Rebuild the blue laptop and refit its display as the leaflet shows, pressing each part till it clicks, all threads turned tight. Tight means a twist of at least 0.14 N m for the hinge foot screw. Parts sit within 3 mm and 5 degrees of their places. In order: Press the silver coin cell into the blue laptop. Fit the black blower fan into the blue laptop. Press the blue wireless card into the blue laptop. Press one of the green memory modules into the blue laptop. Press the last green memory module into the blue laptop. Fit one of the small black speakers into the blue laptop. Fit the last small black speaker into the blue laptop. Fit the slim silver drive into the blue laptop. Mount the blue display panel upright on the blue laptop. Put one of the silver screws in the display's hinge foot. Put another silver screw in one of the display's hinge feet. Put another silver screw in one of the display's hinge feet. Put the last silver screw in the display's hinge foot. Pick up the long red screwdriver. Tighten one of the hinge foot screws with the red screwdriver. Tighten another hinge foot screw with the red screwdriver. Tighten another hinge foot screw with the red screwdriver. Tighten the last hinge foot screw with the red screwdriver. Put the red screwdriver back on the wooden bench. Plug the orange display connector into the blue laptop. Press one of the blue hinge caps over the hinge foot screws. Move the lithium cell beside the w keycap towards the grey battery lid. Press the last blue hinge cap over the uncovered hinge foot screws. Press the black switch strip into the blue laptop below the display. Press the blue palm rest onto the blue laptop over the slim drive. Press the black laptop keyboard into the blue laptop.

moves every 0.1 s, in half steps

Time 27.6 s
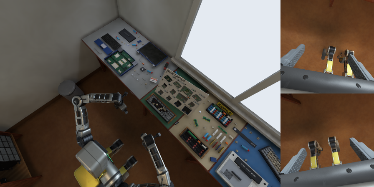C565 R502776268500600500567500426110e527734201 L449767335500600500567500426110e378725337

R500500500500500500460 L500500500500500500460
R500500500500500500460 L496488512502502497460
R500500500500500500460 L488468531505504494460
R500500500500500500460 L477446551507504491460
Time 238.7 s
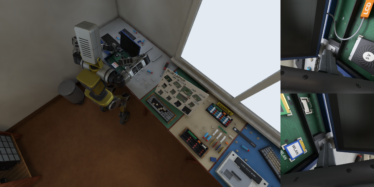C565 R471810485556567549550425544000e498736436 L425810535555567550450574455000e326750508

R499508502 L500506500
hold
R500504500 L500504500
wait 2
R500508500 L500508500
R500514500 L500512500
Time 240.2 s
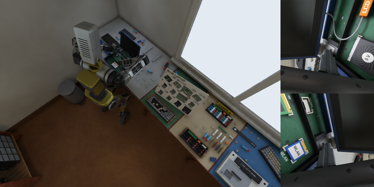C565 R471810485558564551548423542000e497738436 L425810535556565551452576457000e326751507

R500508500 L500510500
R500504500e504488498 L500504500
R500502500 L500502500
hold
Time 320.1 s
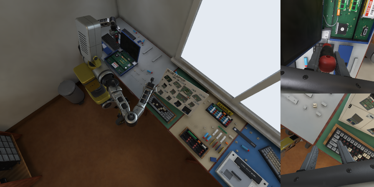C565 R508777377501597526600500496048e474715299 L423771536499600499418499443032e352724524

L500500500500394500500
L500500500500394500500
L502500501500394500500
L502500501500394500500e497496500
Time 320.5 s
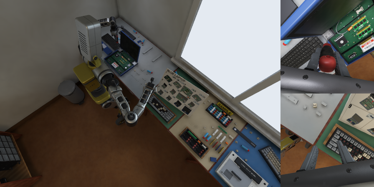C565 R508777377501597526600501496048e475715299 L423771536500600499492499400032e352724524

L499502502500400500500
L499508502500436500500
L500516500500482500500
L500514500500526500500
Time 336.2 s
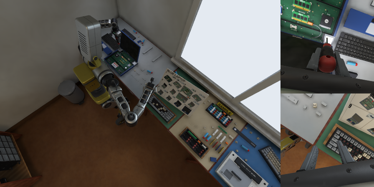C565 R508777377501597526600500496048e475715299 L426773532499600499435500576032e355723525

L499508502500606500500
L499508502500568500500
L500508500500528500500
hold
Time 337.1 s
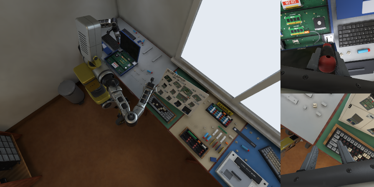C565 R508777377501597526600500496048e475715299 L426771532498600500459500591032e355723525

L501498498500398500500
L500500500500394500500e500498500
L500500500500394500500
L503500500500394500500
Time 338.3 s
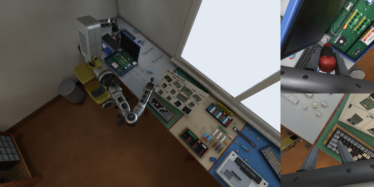C565 R508777377501597526600500496048e474715299 L427771532502600499463500407032e354723525

L499500502500394500500e497492500
L499500502500394500500
L499498502500394500500
L500500500500394500500
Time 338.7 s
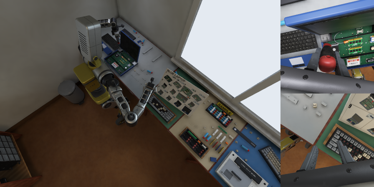C565 R508777377501597526600500496048e474715299 L426771533502600501539500408032e354723525

L500500500500394500500
L499500502501392498500
L499500502501392498500
L499500502500394500500
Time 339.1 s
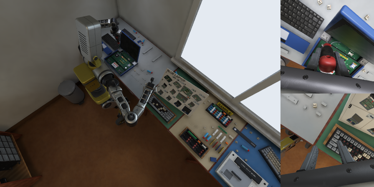C565 R508777377501597526600500496048e474715299 L426771533501600502593500463032e354723525

L500500500500394500500e502492501
L500500500500400500500
L498508499500436500500
L498518499500484500500
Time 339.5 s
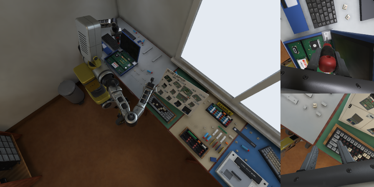C565 R508777377501597526600500496048e474715299 L426772533499600502596500527032e355723525

L500514500500540500500
L502506501500584500500
L502508501500604500500
L500508500498608499500
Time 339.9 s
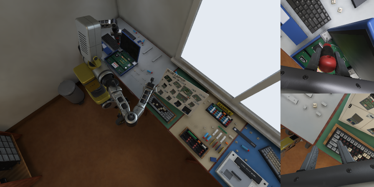C565 R508777377501597526600500496048e474715299 L426773533500600503598500480032e354724525

L501504498500608500500
L501504498500608500500
L501504498499608502500e500498500
L500504500499608502500
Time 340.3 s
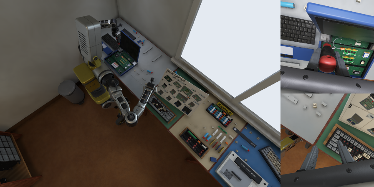C565 R508777377501597526600500496048e475715299 L427773533502600501555500417032e354724524

L498504499500608500500
L498504499500608500500
L498504499500610500500
L500504500502610501500e502494501
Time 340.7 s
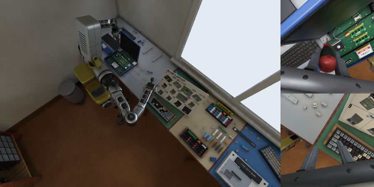C565 R508777377501597526600500496048e475715299 L426773532503600499480500402032e354724524

L500504500502608501500
L500504500500608500500
L498504499500608500500
L498504499500608500500
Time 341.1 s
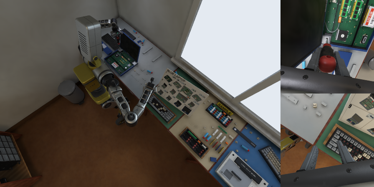C565 R508777377501597526600500496048e475715299 L426773532501600498422500437032e354723525

L498504499500608500500
L497504500500608500500
L499504502500608500500e497494500
L499504502500608500500
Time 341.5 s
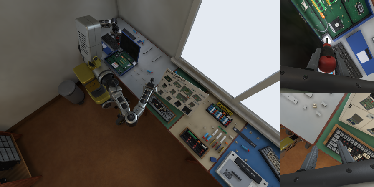C565 R508777377501597526600500496048e474715299 L426773532499600498402500520032e355723525

L499504502500608500500
L499504502500610500500
L499504502500610500500
L499504502500602500500
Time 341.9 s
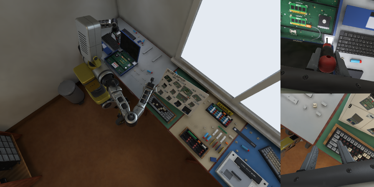C565 R508777377501597526600500496048e474715299 L426773532498600499445500584032e355723525

L500504500500564500500
L500504500500524500500
hold
hold
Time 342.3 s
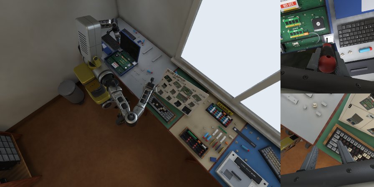C565 R508777377501597526600500496048e475715299 L426773532498600500471500596032e355724525

L500496500
L500488500500494500500
L500488500500458500500
L500494500500418500500e497492500
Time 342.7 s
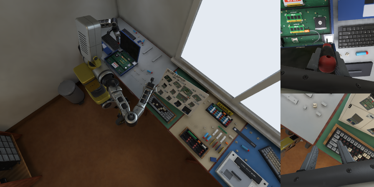C565 R508777377501597526600500496048e475715299 L426772532498600499451500587032e355723525

L501498498500398500500
L503498500501394498500
L503500500500394500500
L500500500500394500500
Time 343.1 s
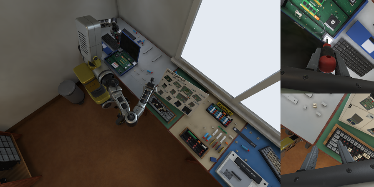C565 R508777377501597526600500496048e475715299 L426772532499600498404500528032e355723525

L501500498500394500500
L503500500500394500500e493496499
L502500501500394500500
L502498501500392500500
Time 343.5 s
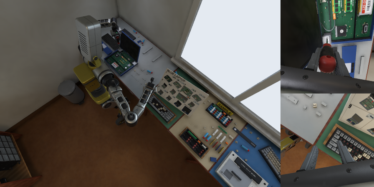C565 R508777377501597526600500496048e474715299 L426772532501600498412500452032e354723525

L500500500500392500500
L500500500500394500500
L500500503500394500500
L500500503500394500500e497494500
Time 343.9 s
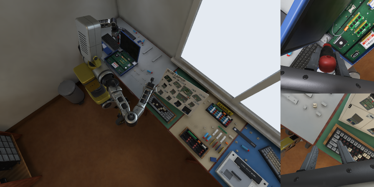C565 R508777377501597526600500496048e475715299 L426772532502600499463500407032e354723524

L500500500500394500500
L500498500500394500500
L499500502500392500500
L500500503500392500500
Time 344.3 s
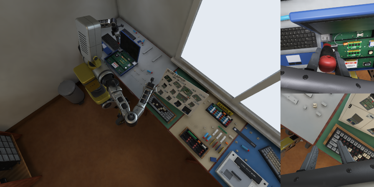C565 R508777377501597526600500496048e474715299 L426772533502600501548500412032e354723524

L500500500500394500500
L499498502500394500500e497496500
L497500500500394500500
L499498502500394500500
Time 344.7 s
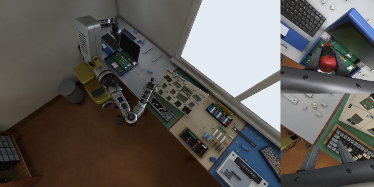C565 R508777377501597526600500496048e474715299 L426772533500600502596500472032e354723525

L500500500500394500500
L500502500501400498500
L498510499501436498500
L498516499500484500500
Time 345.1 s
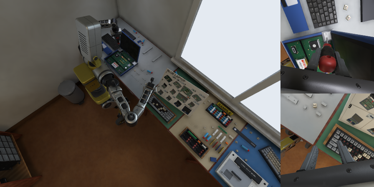C565 R508777377501597526600500496048e474715299 L426773533499600502596500528032e355724525

L500514500500540500500
L502508501500582500500e500494500
L502508501500604500500
L502508501500608500500
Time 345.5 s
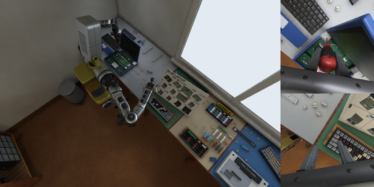C565 R508777377501597526600500496048e475715299 L426773533501600503595500470032e354723525

L501508498499608502500
L500508500499608502500
L498508499499610502500
L498506499500610500500
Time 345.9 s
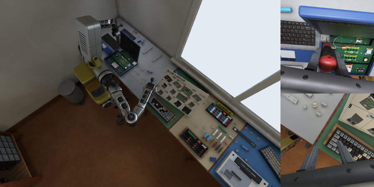C565 R508777377501597526600500496048e475715299 L427773533502600501546500411032e354724524

L498506499500608500500e497494500
L498506499500608503500
L498506499502608501500
L498506499500608500500
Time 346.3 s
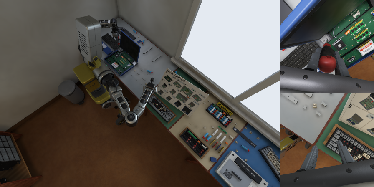C565 R508777377501597526600500496048e474716299 L426773532502600499471500404032e354723524

L498506499500608500500
L498506499502610501500
L498506499502610501500
L497506500500608500500e500498500
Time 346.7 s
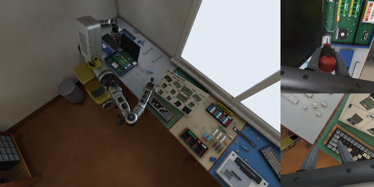C565 R508777377501597526600500496048e474716299 L426773532501600498412500453032e354724525

L497506500500608500500
L497506500500610500500
L499506502502610501500
L499506502502608501500e504498501
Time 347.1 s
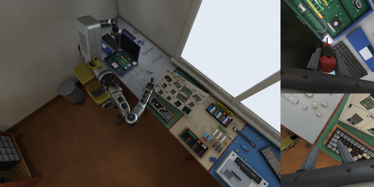C565 R508777377501597526600500496048e475715299 L426773532500600498405500530032e355724525

L497506500500608500500
L497506500500608500500
L499506502499610502500
L499506502500602503500
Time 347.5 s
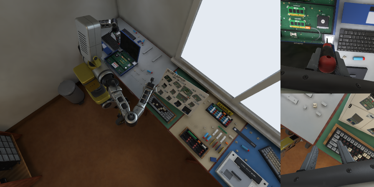C565 R508777377501597526600500496048e475715299 L426773532498600499453500588032e355723525

L499506502502566501500
L497506500500526500500
hold
hold
L500496500
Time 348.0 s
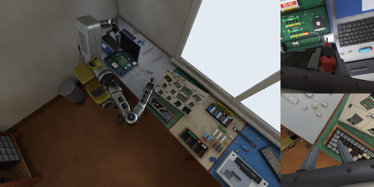C565 R508777377501597526600500496048e475715299 L426773532499600499471500596032e355724525

L500488500500494500500e502490501
L502488501500458500500e502488501
L501494498500418500500
L501498498500398500500
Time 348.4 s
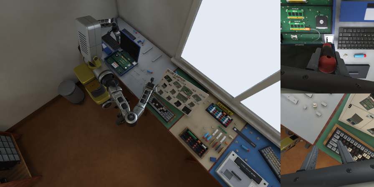C565 R508777377501597526600500496048e474716299 L426772533498600499451500587032e355722525

L501500498500394500500
L500500500500394500500
L502500501500394500500
L503500500500394500500
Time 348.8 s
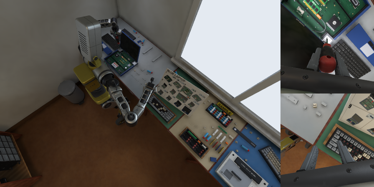C565 R508777377501597526600500496048e474716299 L426772532500600498402500519032e355723525

L501500498500394500500e500496500
L501498498500394500500
L502498501500392500500
L502500501500392500500
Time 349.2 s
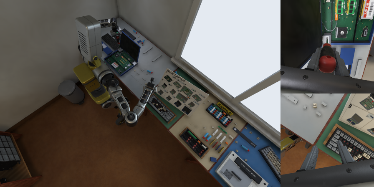C565 R508777377501597526600500496048e475715299 L426772532501600498412500452032e354723525

L502500501500394500500
L499500502500394500500e497492500
L499500502500394500500
L502498501500394500500
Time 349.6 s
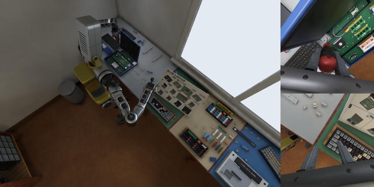C565 R508777377501597526600500496048e475715299 L426772533502600500481500402032e354722525

L500500500498394499500
L499500502498392499500
L499500502500392500500
L499500502500394500500
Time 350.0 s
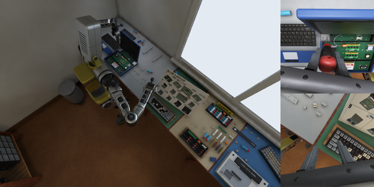C565 R508777377501597526600500496048e475715299 L426772533502600501557500418032e354723524

L500500500500394500500
L499498502500394500500e502492501
L499500502500394500500
L499498502500394500500
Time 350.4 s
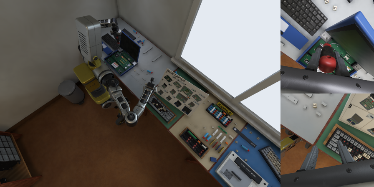C565 R508777377501597526600500496048e475715299 L426772533501600502596500472032e354722525

L498502499500400500500
L498510499500436500500
L500518500500484500500
L500514500500540500500
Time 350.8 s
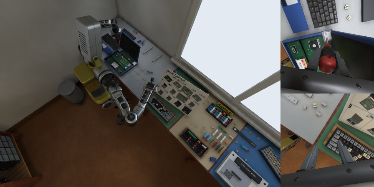C565 R508777377501597526600500496048e474715299 L426774533500600502596500527032e355723525

L500508500500582500500
L500508500500604500500
L500508500500608500500
L501508498500608500500e500496500
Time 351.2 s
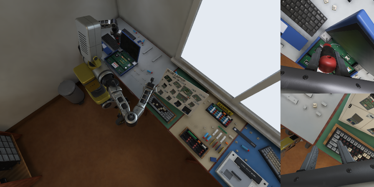C565 R508777377501597526600500496048e474715299 L426774533501600502592499461032e354724524

L501508498499608502500e500494500
L500508500499610502500
L500508500500610500507
L498508499502608501500
